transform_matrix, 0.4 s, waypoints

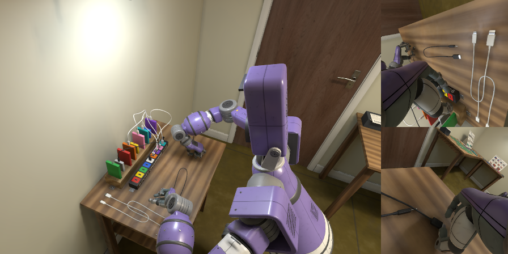R 422 -291 15, -4 -1 -100, -92 -39 4, 13, tips 18 27 106, 18 67 108, 6 43 74, -10 40 66. L 462 122 141, 88 6 -47, 21 85 49, 20, tips 15 -29 125, 24 -64 125, 6 -64 125, -10 -40 66. Base. Camera 177 598 1049, 24 -71 -66, -92 -38 8
right matrix: 0.387 -0.921 -0.038 0.422 -0.922 -0.386 -0.012 -0.291 -0.003 0.040 -0.999 0.015; gripper: 0.013; thumb: 0.018 0.027 0.106; index: 0.018 0.067 0.108; middle: 0.006 0.043 0.074; ring: -0.010 0.040 0.066
left matrix: -0.426 0.208 0.880 0.462 0.529 0.847 0.056 0.122 -0.734 0.490 -0.471 0.141; gripper: 0.020; thumb: 0.015 -0.029 0.125; index: 0.024 -0.064 0.125; middle: 0.006 -0.064 0.125; ring: -0.010 -0.040 0.066
base: 0.000 0.000 0.000

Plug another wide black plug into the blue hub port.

right matrix: 0.387 -0.922 -0.036 0.422 -0.922 -0.387 -0.013 -0.294 -0.002 0.038 -0.999 -0.004; thumb: 0.017 0.027 0.106; middle: 0.006 0.044 0.074; ring: -0.010 0.041 0.065
left matrix: -0.426 0.208 0.881 0.462 0.529 0.847 0.056 0.123 -0.734 0.490 -0.470 0.141; thumb: 0.015 -0.030 0.124
